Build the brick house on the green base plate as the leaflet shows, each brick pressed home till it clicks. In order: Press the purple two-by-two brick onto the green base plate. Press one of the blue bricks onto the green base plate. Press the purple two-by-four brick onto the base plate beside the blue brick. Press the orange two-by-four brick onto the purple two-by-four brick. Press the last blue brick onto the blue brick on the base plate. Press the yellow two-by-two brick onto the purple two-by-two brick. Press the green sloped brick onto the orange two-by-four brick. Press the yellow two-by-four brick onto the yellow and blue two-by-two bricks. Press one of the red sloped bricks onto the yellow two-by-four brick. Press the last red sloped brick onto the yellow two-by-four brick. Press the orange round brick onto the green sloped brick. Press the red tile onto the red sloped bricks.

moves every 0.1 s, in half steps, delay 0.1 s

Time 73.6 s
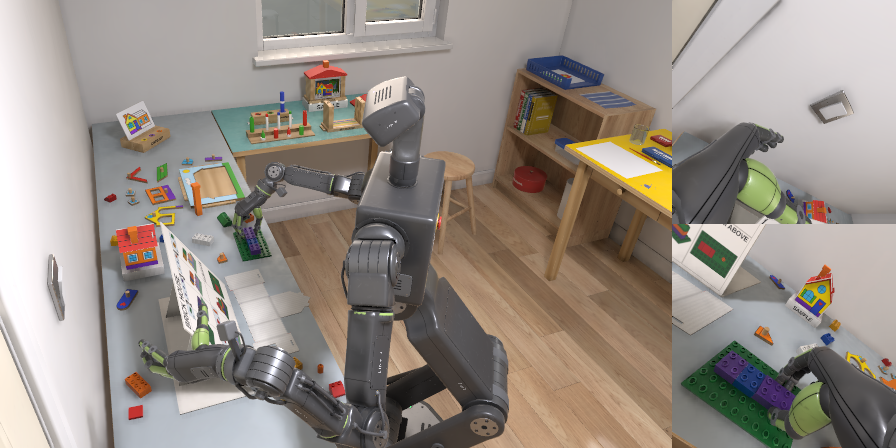C534 R430764633499599489410494456025t516525624i524566626m507564625r490543556l478542551e523720635 L428674430451504587581465547096t515512623i521394624m504394625r487393622l472396602e514725418

R502526499
R503530501i497481493m499483492
R501530502
R503528501
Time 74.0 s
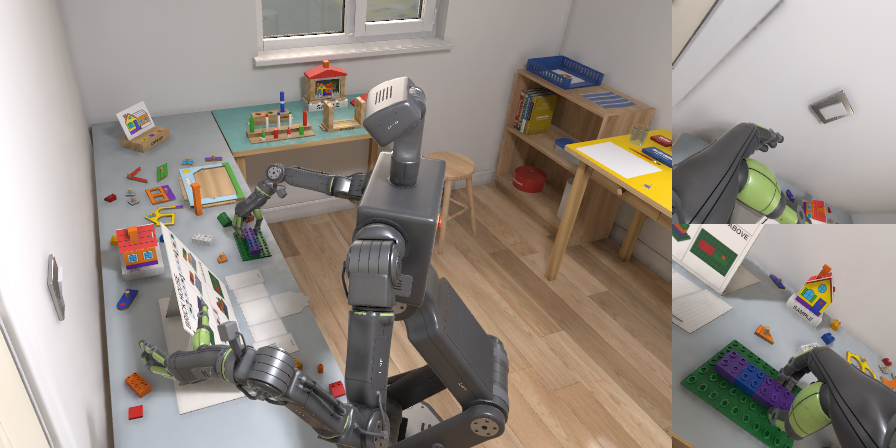C534 R430765633499599489410494456025t516524624i524566625m507564625r490543556l478542551e523721634 L428674430451504587581465547096t515512623i521394624m504394625r487393622l472396602e514726418

hold
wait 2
Lr500502500
Li501500500m501500500r500520501l501508504
Li502500500r501551487l503537506
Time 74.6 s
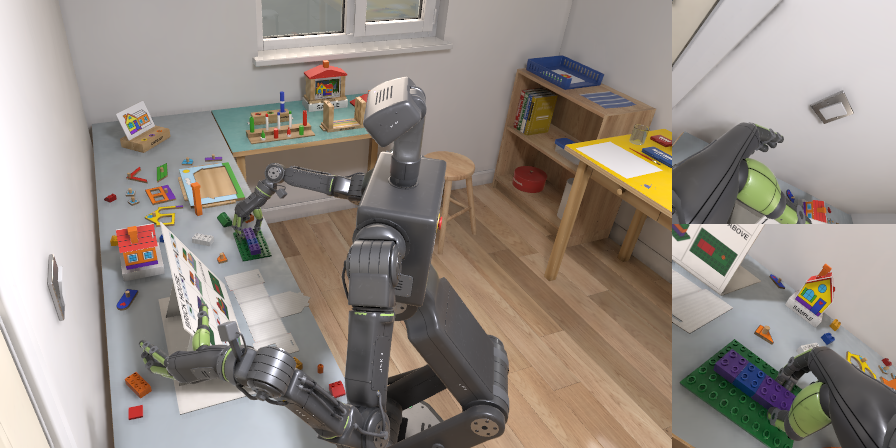C534 R430765633499599489410494456025t516524624i524565625m508564624r490543556l478542551e522721634 L428674430451504587581465547096t515512623i521394624m504394625r487395622l472396602e514726418

Li502500500m502500500r502561457l507560486
Lr502539448l506551460
Lr502513465l506523456
Lr501501486l501503473
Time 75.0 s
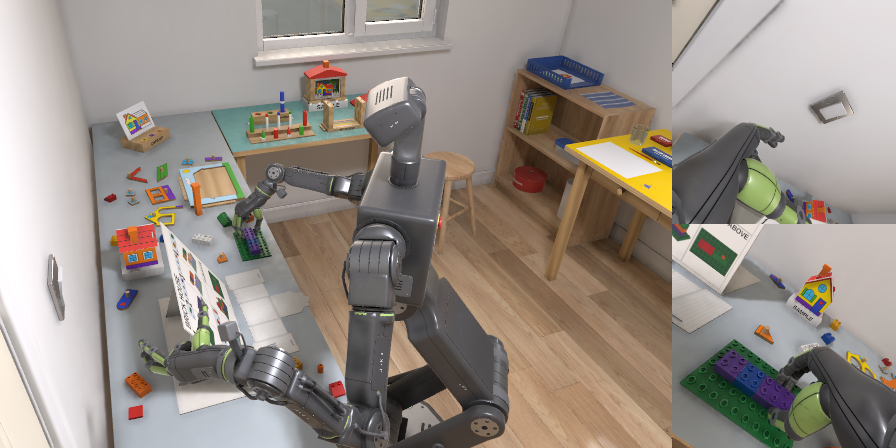C534 R430765633499599489410494456025t516524624i524565625m508564624r490543556l478542551e522721634 L428674430451504587581465547096t515512623i523395624m506394625r489459581l479458588e514725418

Lr500500495l500500490
Rt502528491i497486496m498488495 L495502506t500495501i500506501m500505500l500500496
R503520501t500510498i499495499m499496499 L483512514492504498500
R503514501t500499500i500501500m500501500 L470526523483510497500t500495501m500505500
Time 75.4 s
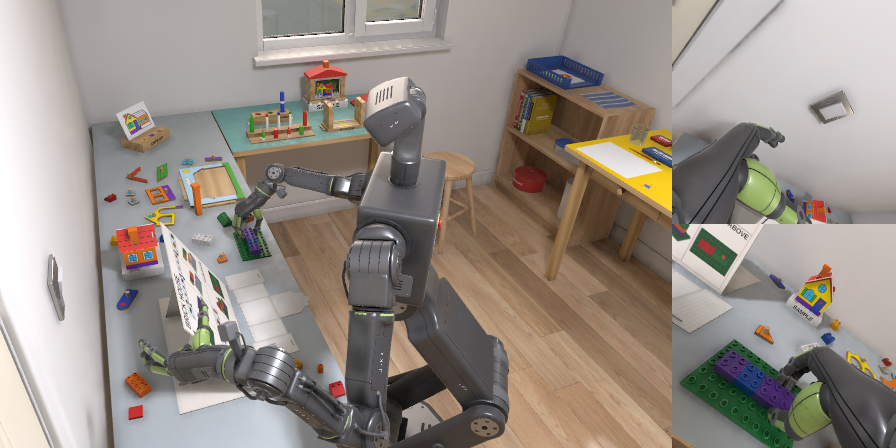C534 R430765633499599489410494456026t516524624i524565625m508564624r490543556l478542551e522721634 L428674430451504587581465547096t515511623i523397625m506395625r490460567l479461561e514726418

R503506501t500497500i501503500m501503500 L457540532476516497500t500495501i500502500m500501500r500500499
R503496501t500495500i500505500m501505500 L449550538472520498500t500499500i501500500m500502500
R501480502t500486500i500515500m500517500r500498504l500498504 L446558542469522497500
R501460504502500503500t499489500m499515500r500499504l500499503 L448562541470524499500
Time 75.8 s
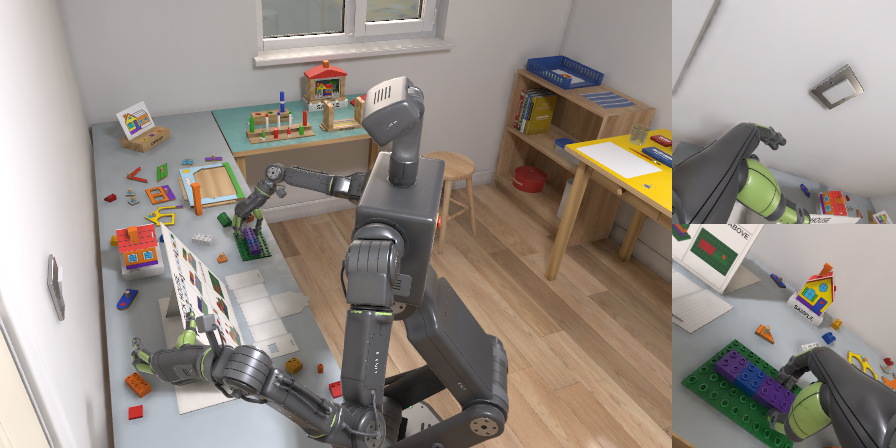C534 R430765633500599489411495456036t516519624i524571625m508569625r490543556l478542551e523720635 L418685437464522590586471542089t515505624i524401625m506400625r490460566l479461560e510722415

R500444510509500513500t499495500i499508500m499509500r500498507l501498505 L451572541473526499500
R498440518513500522500l500500503 L454576542474528501500
R496454532517502527500m499500501r500500503l500500503 L458582544475528503500
R492474542521502530500r500500502l500500502 L460586545476528504500
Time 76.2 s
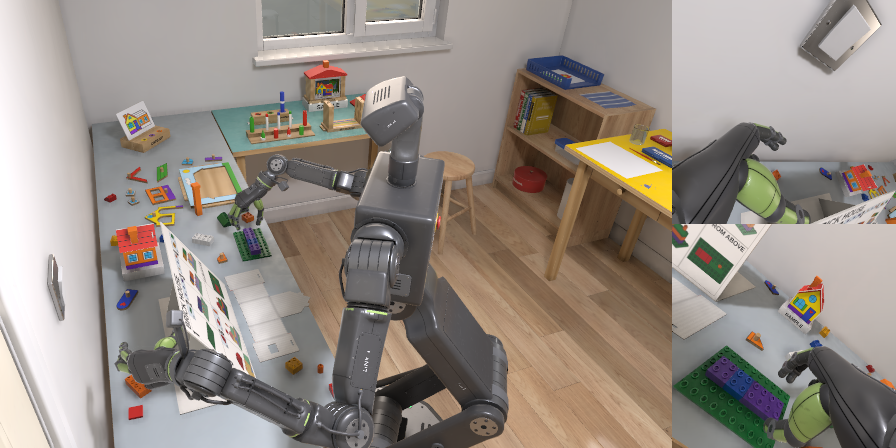C534 R429753636489599496411488455055t515511624i524582626m507582625r490540563l478540556e528719638 L408702446482541589593479529090t515506624i524400625m506401625r490460566l479461560e504720414

R490484546523502530500t500501500r500500502 L466588543479530505500
R488484550523502530500r500500502l501500501 L471590542479532505500
R488484550523502530500l501500501 L475592542480530506500
R488486550525504529500 L478594542481530508500
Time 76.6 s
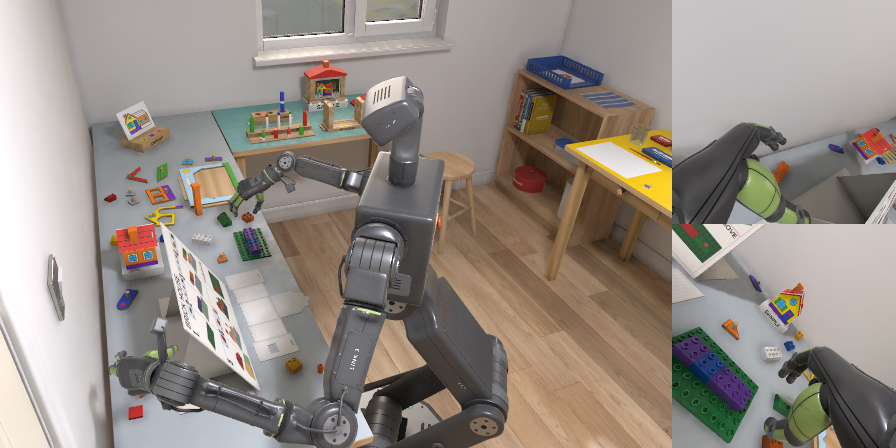C534 R426750645470595511414478454055t515512624i523582626m506582626r490540565l478540558e532719639 L402720454499553585598484512090t515506624i524400625m506401625r490460566l479461560e498720417

R490486548525504529500l500499501 L481594543480532509500
R489486547527502528500 L484588540481530511500
R488486550525502526500 L486582539479530512500
R487488548523504523500 L485574537479528515500
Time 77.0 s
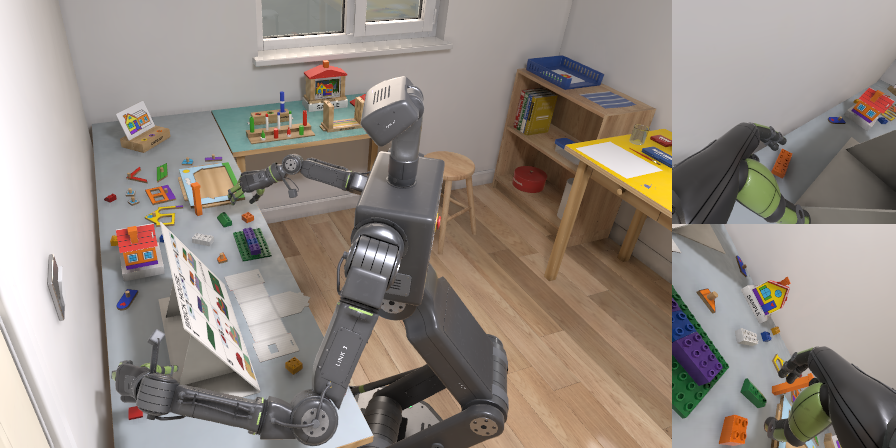C534 R422747658449581531419469450055t515512624i523582626m506582626r490540566l478539559e536721638 L398744464515566573599491488090t515506624i524400625m506401625r490460566l479461560e488723425

R486486544511504509500 L485560535479526515500
R487486538500502493500 L487548534477526516500
R491484528493500483500 L483532529477524519500
R495488518490500482500 L484522526477522519500
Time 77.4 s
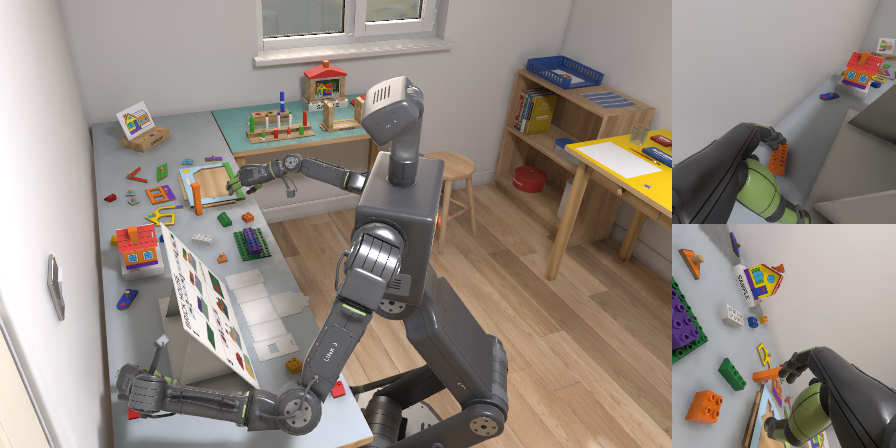C534 R419744667448577536419469449055t515512624i523582626m506582626r490540566l478539559e531718639 L395757471521579557595498468090t515506624i524400625m506401625r490460566l479461560e481724431

R497494507493500490500 L483510521474520518500
L482504520474520518500
R503498498 L481498518474522518500
L480496516474522518500
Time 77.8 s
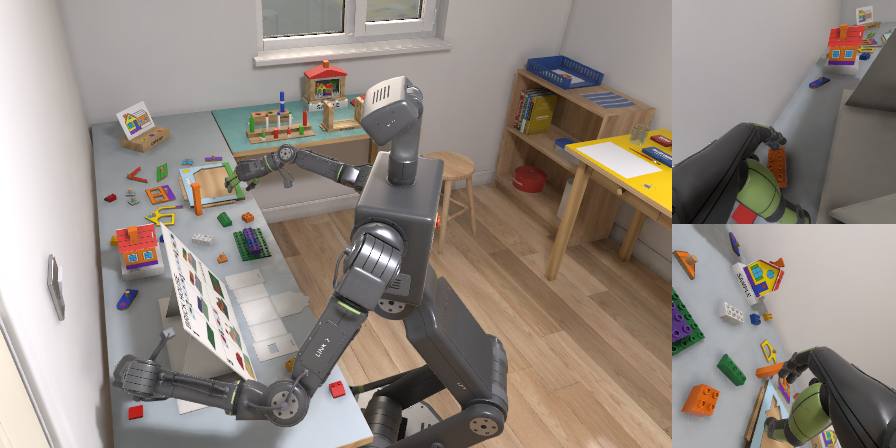C534 R418743669453582533417473451055t515512624i523582626m506582626r490540566l478539559e529716640 L391760474518590541589503455090t515506624i524400625m506401625r490460566l479461560e477723433

L479494515473520517500
L480492514474520515500
L481490511475520513500
L482490510476518512500
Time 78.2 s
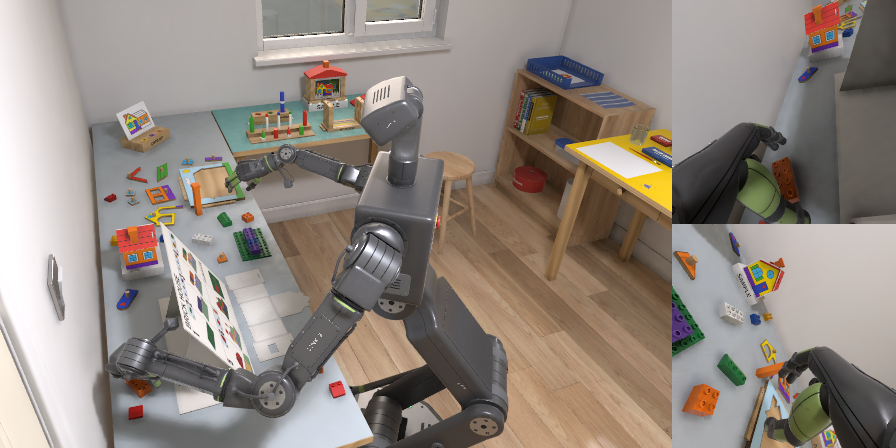C534 R418743669453582533417473451055t515512624i523582626m506582626r490540566l478539559e529716640 L386760477511597519580502441090t515506624i524400625m506401625r490460566l479461560e472720436

L489492505486510507500
hold
hold
hold
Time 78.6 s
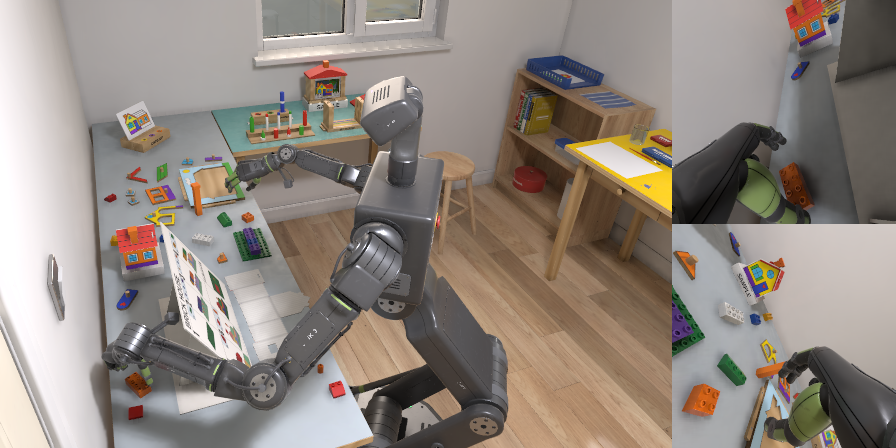C534 R418743669453582533418473451055t515512624i523582626m506582626r490540566l478539559e529716640 L383759478507599507575499434090t515506624i524400625m506401625r490460566l479461560e468718438

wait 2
R501496497
L504496499
hold
L502498499
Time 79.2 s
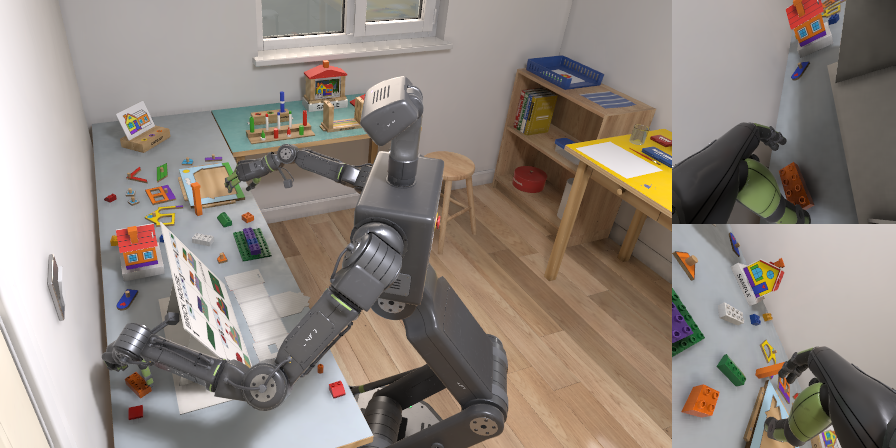C534 R418743669453582533417473451055t515512624i523582626m506582626r490540566l478539559e529716640 L384759478507599508575500434090t515506624i524400625m506401625r490460566l479461560e468718437

hold
R502498499
L500500493
L500504486499500503500
L499512484
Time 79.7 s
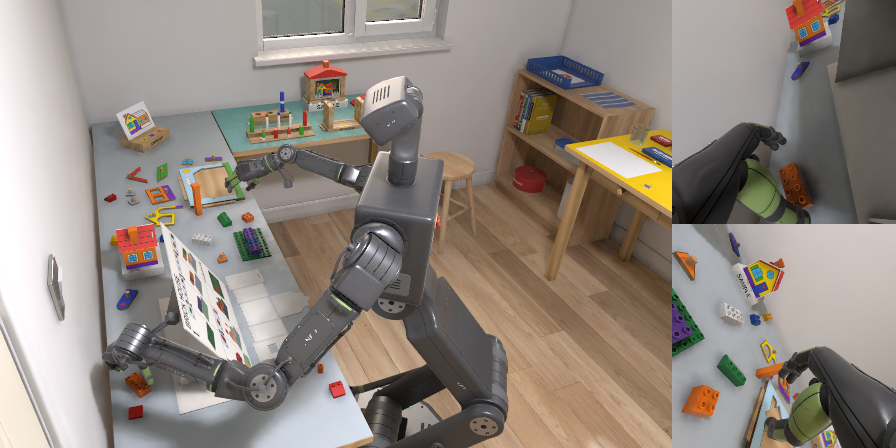C534 R418743669453582533418473451055t515512624i523582626m506582626r490540566l478539559e529716640 L383759477507599508575500434090t515506624i524400625m506401625r490460566l479461560e469718437

L500518486501500502500
L500522493
L501524497
L502522499
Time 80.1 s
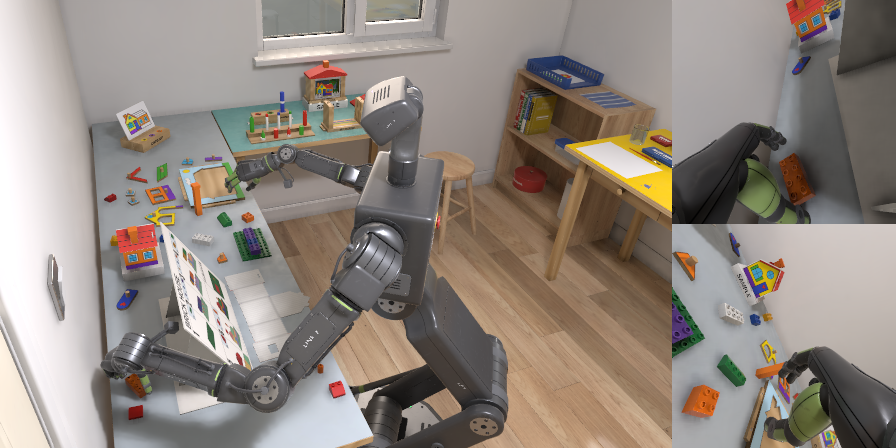C534 R418743669453582533418473450055t515512624i523582626m506582626r490540566l478539559e529716640 L383763475506600508575501434090t515506624i524400625m506401625r490460566l479461560e469719437

L502514499
L503506501
hold
hold
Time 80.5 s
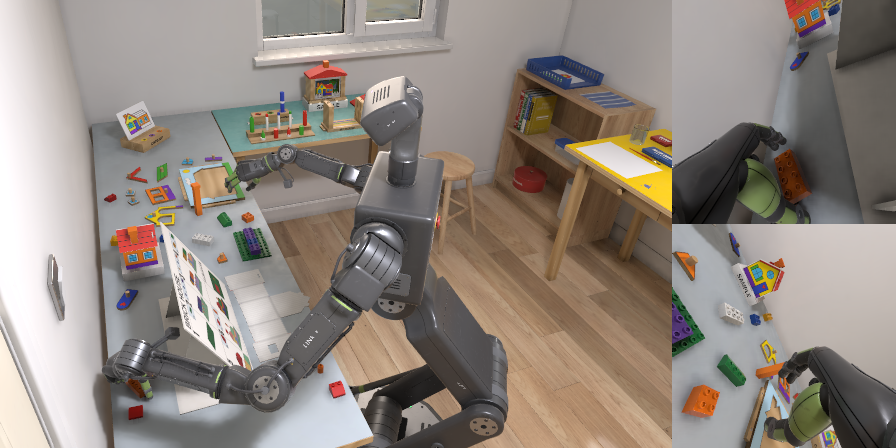C534 R418743669453582533418473451055t515512624i523582626m506582626r490540566l478539559e529716640 L383767475506600508575501434090t515506624i524400625m506401625r490460566l479461560e470720438

hold
Lt500494500i500505500m500505500
hold
Lt500495500i500505500m500505500
Lt500495500i500505500m500505500
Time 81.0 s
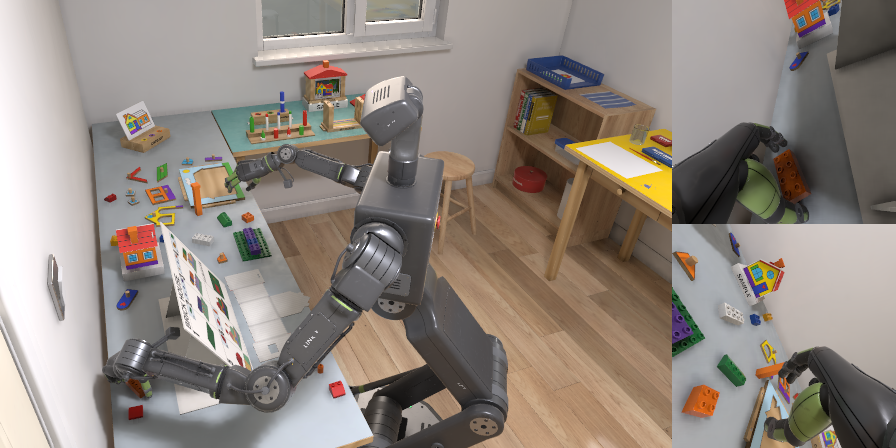C534 R418743669453582533418473451055t515512624i523582626m506582626r490540566l478539559e529716640 L383767475506600508575501434080t515500624i524405625m506405625r490460566l479461560e470720438

Lt500494500i500505500m500505500
Lt500494500i500505500m500505500
Lt500495500i500505500m500505500
Lt500495500i500505500m500505500
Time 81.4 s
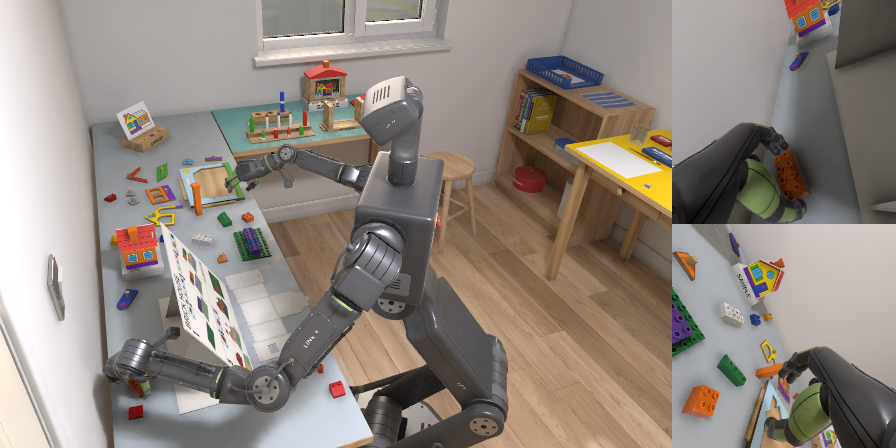C534 R418743669453582533418473451055t515512624i523582626m506582626r490540566l478539559e529716640 L383767475506600508575501434067t515494624i524412625m506411625r490460566l479461560e470720438

Lt500495500i500505500m500505500
Lt500495500i500505500m500505500
Lt500497500i500501500m500501500
Lt500489500i499504500m500504499r500499498l500499498
Lt501481499i499508500m500508499r500500497l501500497
Lt501479497i499510499m500509498r500500497l501500497
